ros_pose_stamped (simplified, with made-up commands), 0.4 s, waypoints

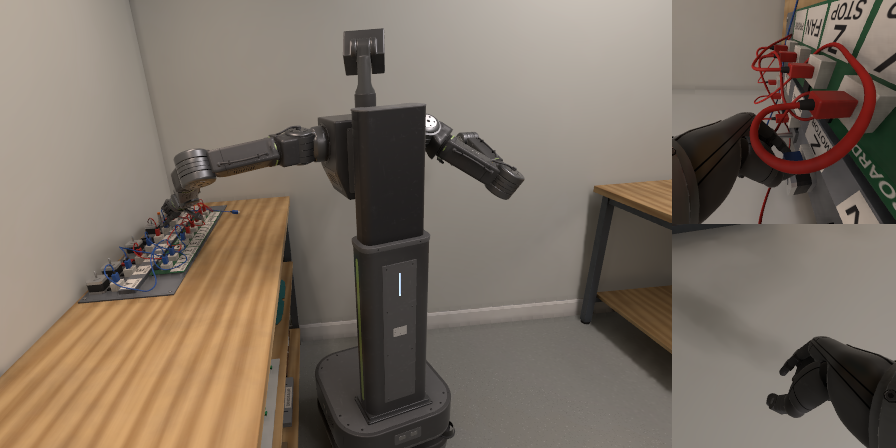R 344 -496 138, 51 -52 -68, 78 61 12, 17, tips 13 19 104, 13 60 105, 5 36 62, -8 34 55, -18 33 50. L 412 658 51, 21 68 -71, -98 16 -13, 4, tips 13 -28 104, 14 -52 106, 5 -38 53, -9 -36 47, -18 -35 43. Base. Camera -1099 488 526, 89 -29 -36, -33 -94 -6
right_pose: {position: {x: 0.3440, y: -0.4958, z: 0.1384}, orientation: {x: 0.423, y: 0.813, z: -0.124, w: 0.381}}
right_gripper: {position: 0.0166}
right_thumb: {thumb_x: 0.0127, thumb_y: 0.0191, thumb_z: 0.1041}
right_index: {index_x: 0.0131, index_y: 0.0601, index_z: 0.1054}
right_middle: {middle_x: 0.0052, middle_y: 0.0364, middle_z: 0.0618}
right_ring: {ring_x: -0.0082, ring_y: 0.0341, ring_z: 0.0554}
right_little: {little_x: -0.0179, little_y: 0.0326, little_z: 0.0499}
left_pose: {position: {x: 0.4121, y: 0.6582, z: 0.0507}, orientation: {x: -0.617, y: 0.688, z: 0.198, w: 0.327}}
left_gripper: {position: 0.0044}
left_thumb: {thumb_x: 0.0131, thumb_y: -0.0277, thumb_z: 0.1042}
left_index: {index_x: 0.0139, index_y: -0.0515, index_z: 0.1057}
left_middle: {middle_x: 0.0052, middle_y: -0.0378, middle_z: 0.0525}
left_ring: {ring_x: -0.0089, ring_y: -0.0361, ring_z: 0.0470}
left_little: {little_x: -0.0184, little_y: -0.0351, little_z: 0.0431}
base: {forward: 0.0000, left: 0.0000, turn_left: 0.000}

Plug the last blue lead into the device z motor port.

right_pose: {position: {x: 0.3439, y: -0.4957, z: 0.1382}, orientation: {x: 0.423, y: 0.812, z: -0.123, w: 0.381}}
right_gripper: {position: 0.0163}
right_thumb: {thumb_x: 0.0127, thumb_y: 0.0195, thumb_z: 0.1041}
right_index: {index_x: 0.0131, index_y: 0.0599, index_z: 0.1054}
right_middle: {middle_x: 0.0051, middle_y: 0.0365, middle_z: 0.0620}
right_ring: {ring_x: -0.0082, ring_y: 0.0342, ring_z: 0.0554}
right_little: {little_x: -0.0174, little_y: 0.0325, little_z: 0.0493}
left_pose: {position: {x: 0.4124, y: 0.6588, z: 0.0505}, orientation: {x: -0.618, y: 0.687, z: 0.198, w: 0.328}}
left_gripper: {position: 0.0224}
left_thumb: {thumb_x: 0.0123, thumb_y: -0.0145, thumb_z: 0.1041}
left_index: {index_x: 0.0121, index_y: -0.0641, index_z: 0.1042}
left_middle: {middle_x: 0.0052, middle_y: -0.0368, middle_z: 0.0595}
left_ring: {ring_x: -0.0079, ring_y: -0.0341, ring_z: 0.0531}
left_little: {little_x: -0.0184, little_y: -0.0337, little_z: 0.0470}
